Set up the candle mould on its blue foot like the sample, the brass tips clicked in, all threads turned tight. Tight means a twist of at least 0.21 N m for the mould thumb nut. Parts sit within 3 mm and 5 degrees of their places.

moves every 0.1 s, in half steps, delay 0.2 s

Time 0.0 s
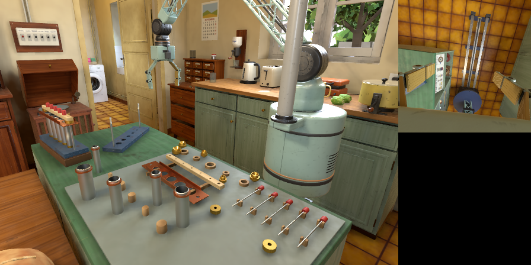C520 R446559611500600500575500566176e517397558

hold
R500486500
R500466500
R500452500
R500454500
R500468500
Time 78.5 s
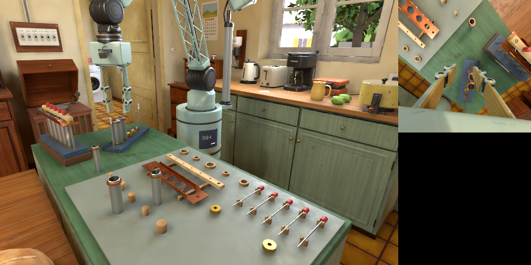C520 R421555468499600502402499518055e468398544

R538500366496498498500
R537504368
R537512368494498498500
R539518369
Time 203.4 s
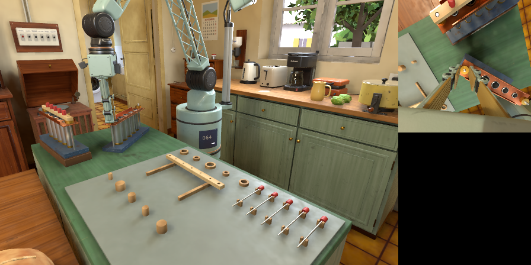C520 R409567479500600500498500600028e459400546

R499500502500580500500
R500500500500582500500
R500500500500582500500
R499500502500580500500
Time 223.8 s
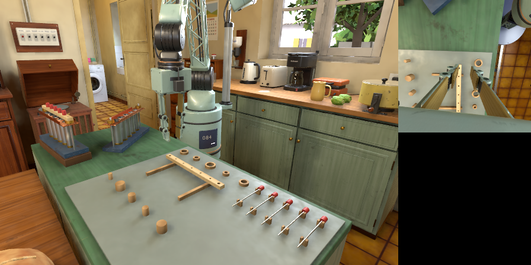C520 R478579452499600502580500560040e491405523

R561526404495490496500
R550532421496492498500
R536534445496494498500
R519524471
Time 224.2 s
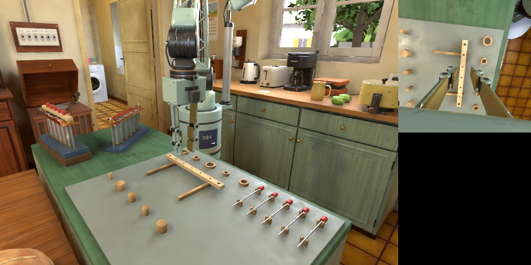C520 R491584432499600502576499565040e497414509

hold
hold
R500500500
R500504500
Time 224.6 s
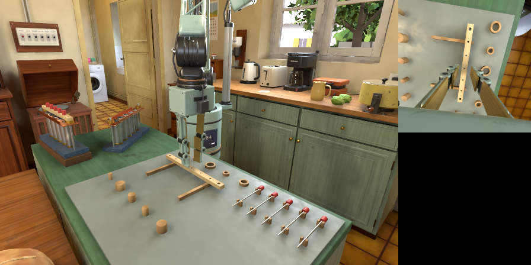C520 R494588427499600501575500566040e498416505

R500514500
R498528499
R500534500
R500530500
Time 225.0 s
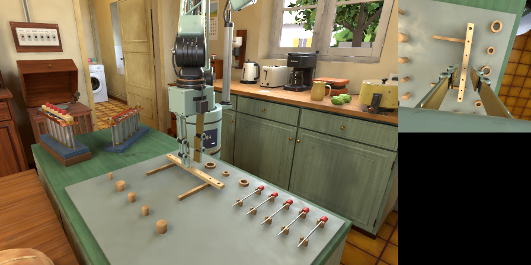C520 R494590427500600500575500566040e497418504

R500518500
hold
hold
R502498501498500499470
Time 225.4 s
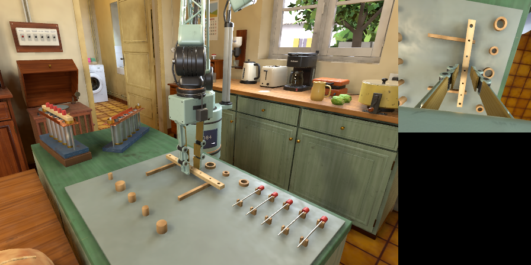C520 R494596426500600500575500566040e497420501

hold
R499500502500500500500
hold
hold
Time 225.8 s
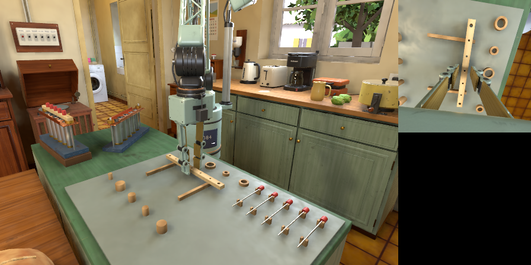C520 R494595427500600500575500566028e497419502

hold
hold
hold
R501482498
R497464503500502500500
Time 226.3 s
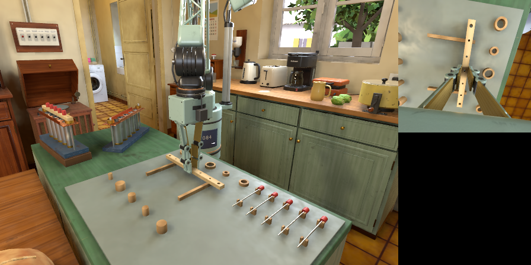C520 R494595427500600500575500566019e497419502

R473442528500508500500
R447436556500518500500
R426434580501524498500
R415444590503528499500
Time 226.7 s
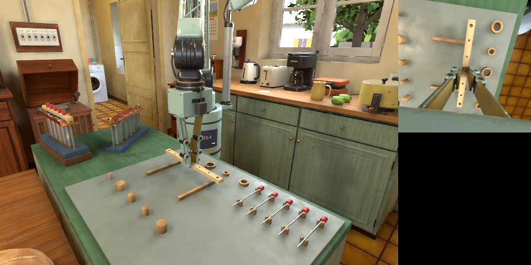C520 R490587430500600499578501563019e495412511

R412452593504530502500
R411454595506530502500
R410458597506530502500
R408462596506530502500
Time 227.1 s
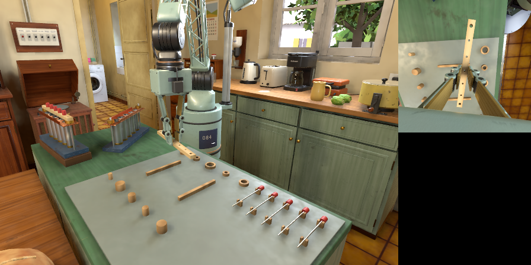C520 R473575449501600498589500546019e486401531

R408464598506530502500
R407466600505532504500
R407470600505532504500
R408476598505532504500
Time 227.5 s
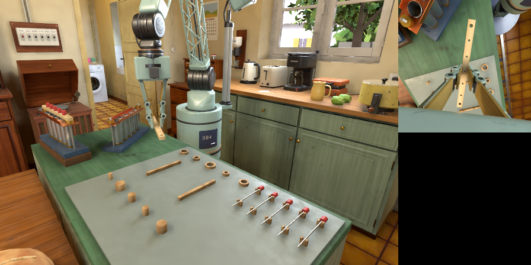C520 R453567469502600498597499525019e479394548

R405480599507532503500
R404480601507530505500
R406484597507530505500
R412490593507530505500
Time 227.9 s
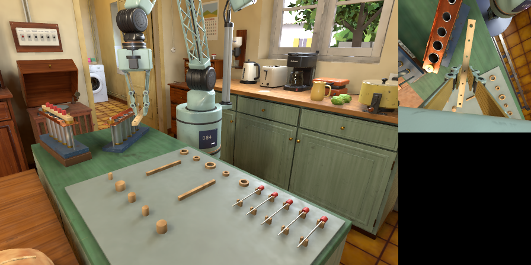C520 R434561491502600497600498502019e474390563

R427502576505524504500
R450508553505516504500
R474508526507508505500
hold
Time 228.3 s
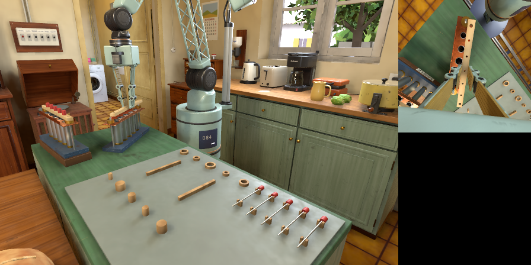C520 R417560508502600497598498483019e470390570

hold
R500500500
R500502500
R499510502
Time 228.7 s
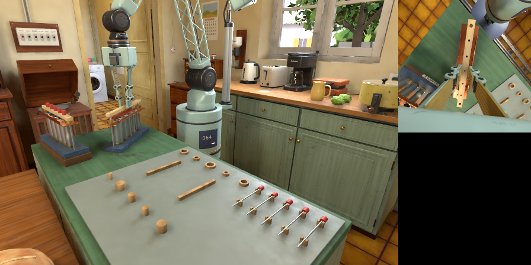C520 R415561510500600500598500481019e470390569

R497518501500502500500
R497524501
R500524500
R500514500
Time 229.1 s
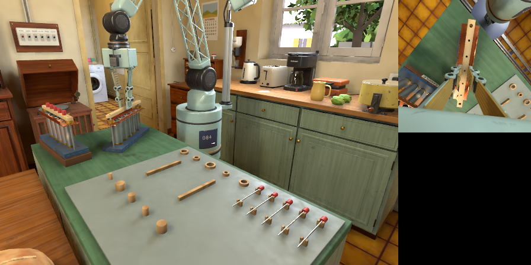C520 R415564510500600500598500480019e468391567

hold
hold
hold
hold
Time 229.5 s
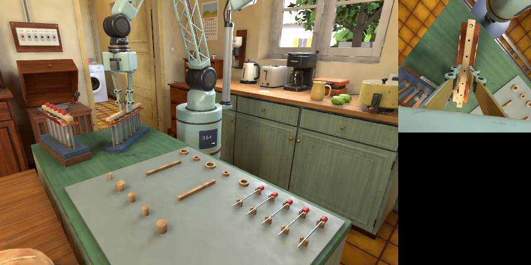C520 R415566510500600500598500480019e467391566

R500500500502500501515
hold
hold
hold
hold
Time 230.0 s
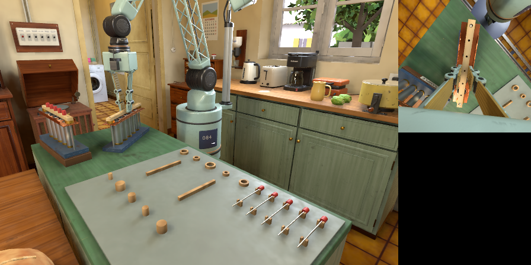C520 R415566510499600501598501480028e467391566

hold
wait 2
R500476500
R503456497500496500494
R521454487504476502500
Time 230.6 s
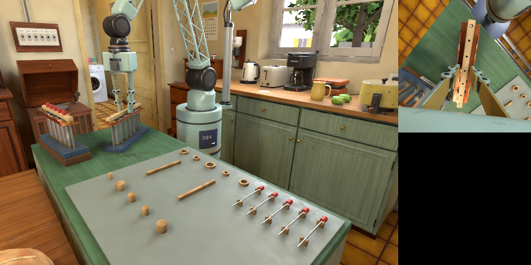C520 R415565510500600501598501480034e468391567

R536474470508456501500
R550494458513442501500
R554506458515436500500
R557514456513434499500
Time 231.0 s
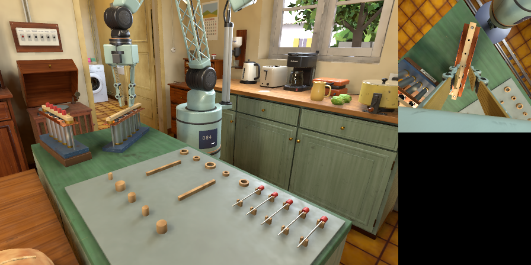C520 R420557506498600504600502501029e474389567

R557514456513434499500
R557514456513436499500
R556514454514436497500
R555514456514436497500
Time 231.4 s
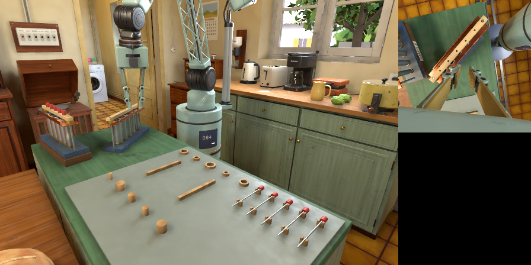C520 R432560497492599513588501548029e478392557

R555514456514436497500
R557514456514436497500
R557514456514436497500
R557514456516436498500
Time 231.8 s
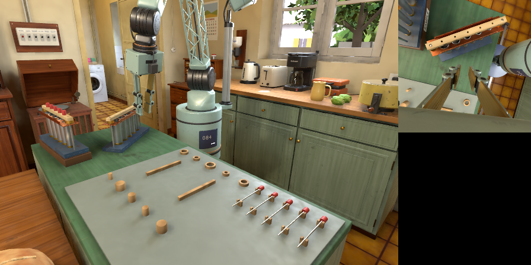C520 R444563487484597519556493583028e484395546

R555514456516438498500
R553514455516438498500
R555514456519438497500
R557514456519438497500
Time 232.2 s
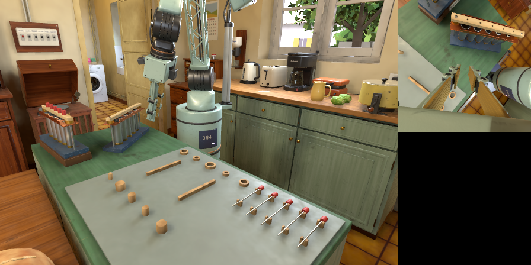C520 R456566478474594522512480597029e492398536

R556514454520438499500
R555514456520438499500
R556516454520438499500
R557514456521438502500
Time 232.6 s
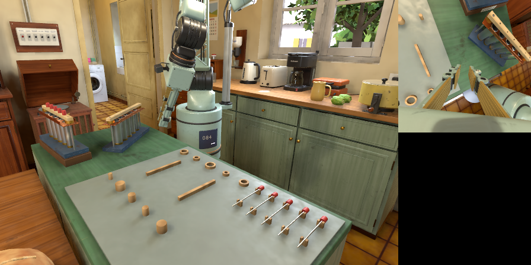C520 R468568468464591522467466588029e501403526

R557512456521438502500
R556514454523438503500
R556512454524440504500
R558514453524440504500
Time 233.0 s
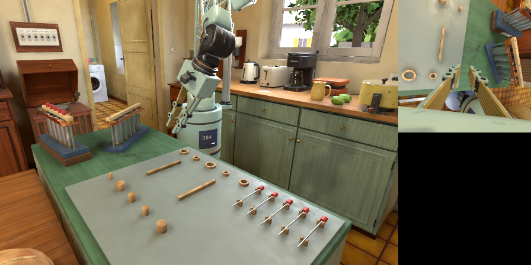C520 R480571459453586518434452557029e513408518

R558514455524440504500
R555514456526440506500
R556514454525440508500
R558514453527440509500
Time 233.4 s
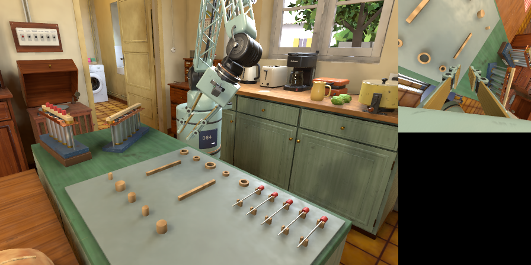C520 R492574449443582511419442513029e525414511

R558512455527440509500
R556514454526440511500
R556514454525440513500
R558516453527440513500
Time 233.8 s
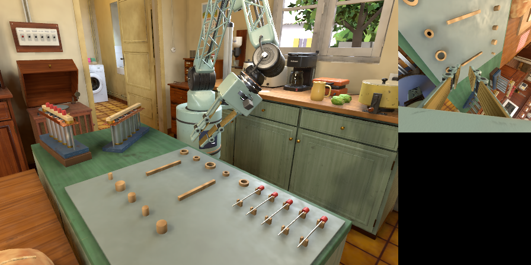C520 R504577439435576501428439466029e537420507

R558514453527442513500
R558512453526442515500
R558512453527442518500
R560514454527442520500
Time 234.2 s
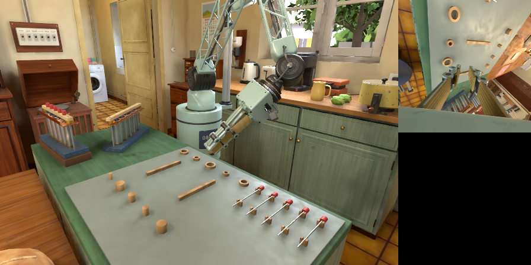C520 R516580429430571487458445428029e548426504

R559514451526444521500
R558512453525444523500
R559514451527442524500
R558514453527442524500
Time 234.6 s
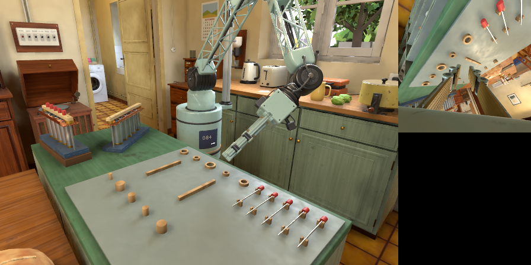C520 R529583419428564472499460408029e559433502

R558514453525444523500
R556512454523444523500
R555516456524446521500
R542522466519458517500
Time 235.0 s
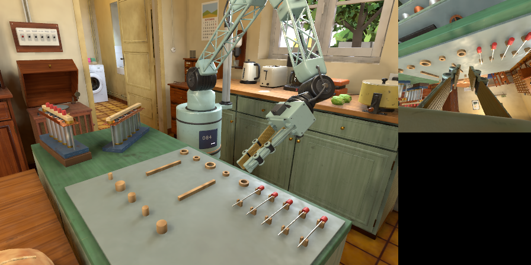C520 R542586409431558457542483411029e566438501

R527526477511472511500
R514520488505484504500
hold
hold
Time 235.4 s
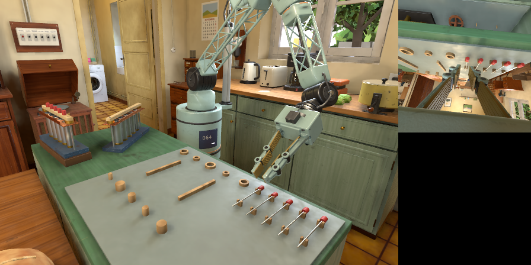C520 R550590402437557447565501424029e570442499

hold
hold
hold
R497514501
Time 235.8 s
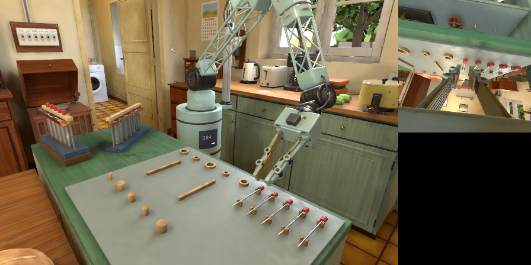C520 R550591402439557446567500425029e569441499

R499530502
R500536500
R500528500
R500516500
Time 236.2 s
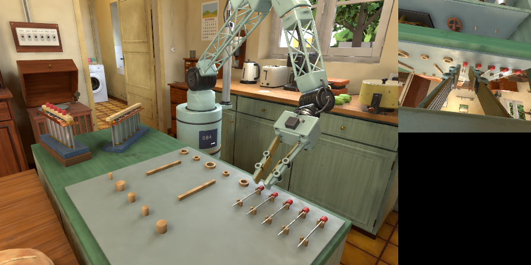C520 R550595402438557446566500425029e571444497

hold
hold
R500500500501500498479
hold
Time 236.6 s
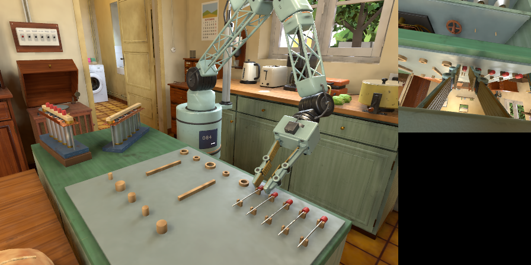C520 R550597402439557446566500425029e571446496

hold
hold
hold
hold
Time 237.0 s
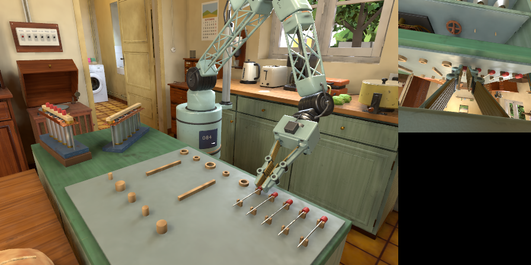C520 R550597402439558446566500425013e571445496

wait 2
R500474500
R496448505502502501500
R474430526509512499500
R448428548515524500500
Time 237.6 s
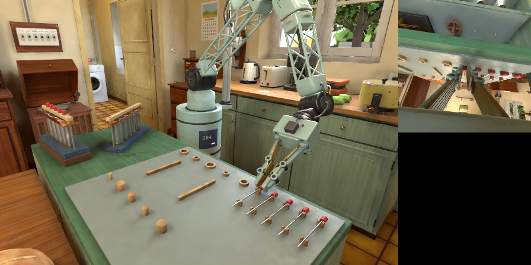C520 R550594402439557446566500425013e569442499

R426430569524532499500
R417434580528538501500
R413440585530542500500
R413442585530542500500
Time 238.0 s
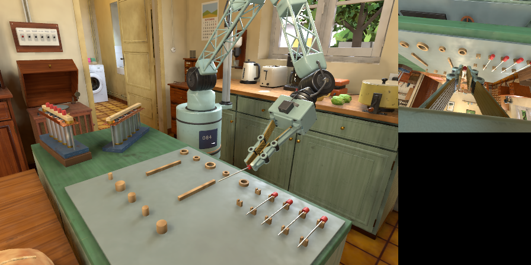C520 R538579413433564463554509417013e558429506

R412442587531542498500
R412444587531540493500
R412446587531538489500
R412448587529538486500
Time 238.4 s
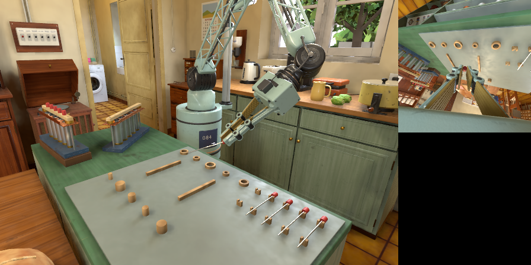C520 R520567431429570495531525408013e544420509

R411450589527536481500
R409450588526536478500
R409452588523534475500
R413456585520532472500
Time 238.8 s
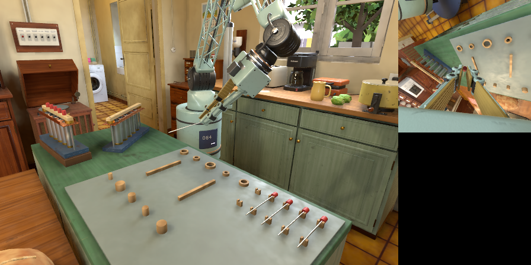C520 R502556450441577525513539409013e525411515

R418460583516530472500
R422464578513526473500
R426468573509524473500
R428472570504522474500
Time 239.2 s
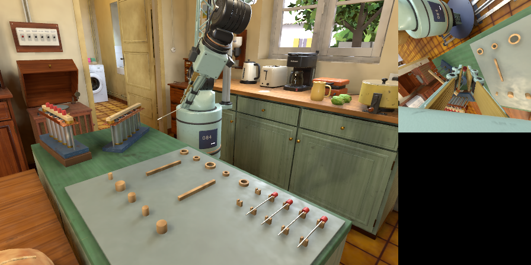C520 R484547468466583544503547412013e505403525

R431472569503520473500
R435474564500518474500
R438478561497516475500
R438480561497516477500
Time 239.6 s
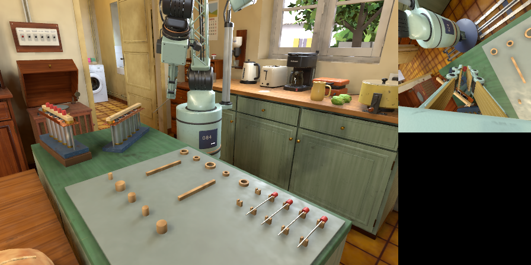C520 R469541482492587548500548412013e490398538

R439480559494514478500
R441482558491514479500
R441484558491512479500
R443484554491512481500
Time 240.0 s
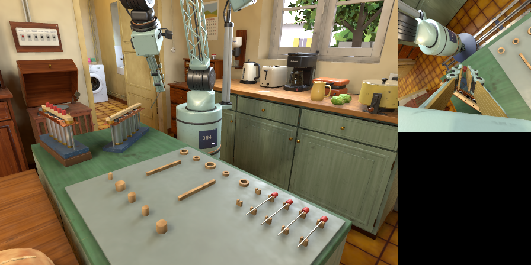C520 R455536496516589542498543410013e479394550

R444486552487512484500
R446486553485510485500
R446488553485510485500
R446490551484510487500
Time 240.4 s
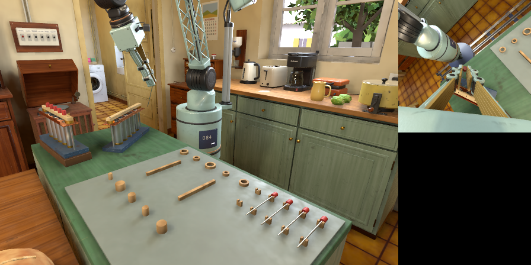C520 R444533506531590532495535406013e472391562

R447490550483510489500
R449490550481510488500
R447492550481508488500
R448492548483508489500
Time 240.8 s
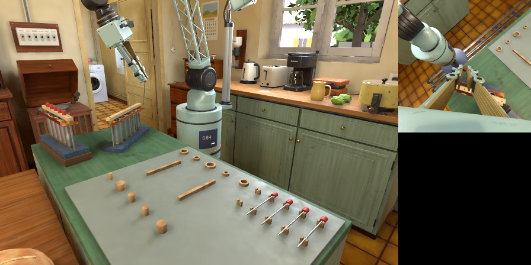C520 R433531517543589515490521403013e466390573

R450492548482510491500
R450494547482510491500
R456502544482508491500
R461508536487506490500
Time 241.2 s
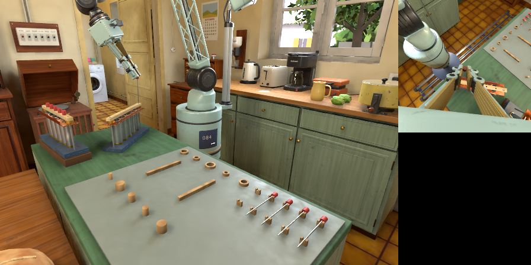C520 R422529528552585498484507402013e460390581

R478508521493502495500
hold
hold
hold
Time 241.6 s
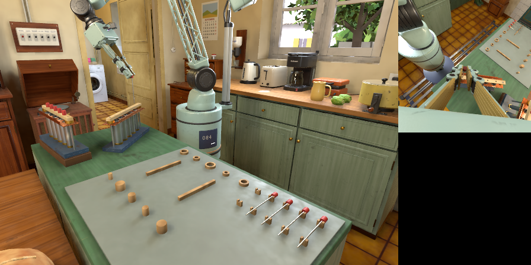C520 R415530534557581487480499402013e454391583

hold
R500502500
R501508498501502498500
R501514498
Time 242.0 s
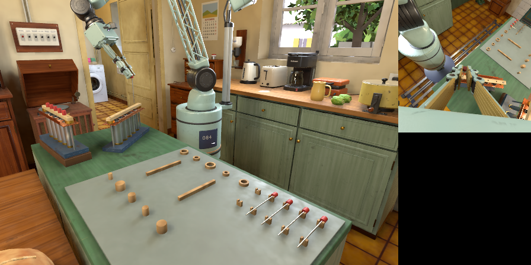C520 R415530534556582489481500402013e455391583

R501518498501500498500
R500520500
R500520500
R500518500
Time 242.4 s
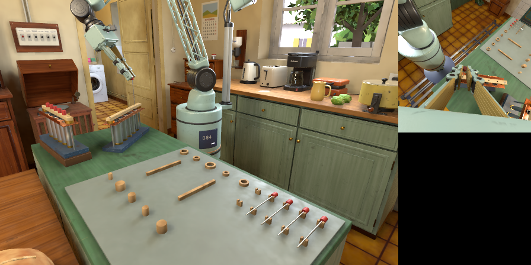C520 R416533534557581489480500402013e452392582

R500510500
hold
hold
hold
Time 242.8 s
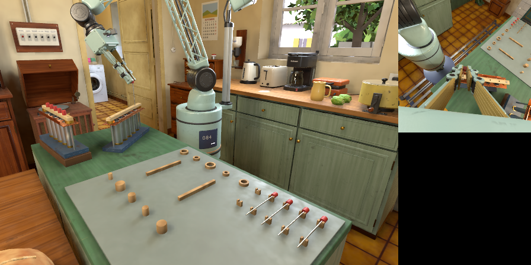C520 R416536534557581489480500402013e451393581

R500522500
R500544500
R500560500
R500562500
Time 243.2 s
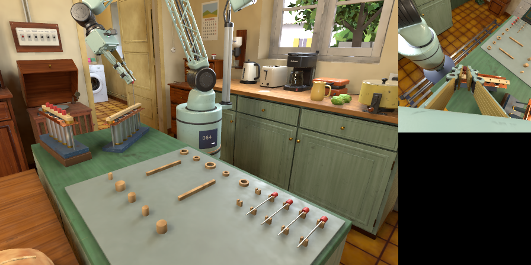C520 R416539534557581489480500402013e448394580

R500562500
R500560500
R500554500
R498546499
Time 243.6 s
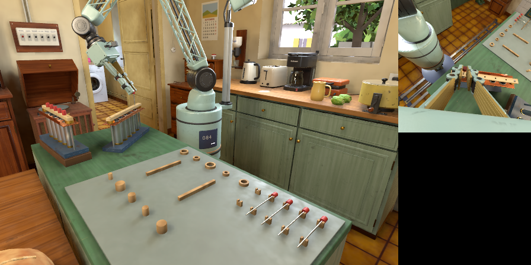C520 R416552534558581489480500402013e439398576

R500534500
R500524500
R500512500
hold
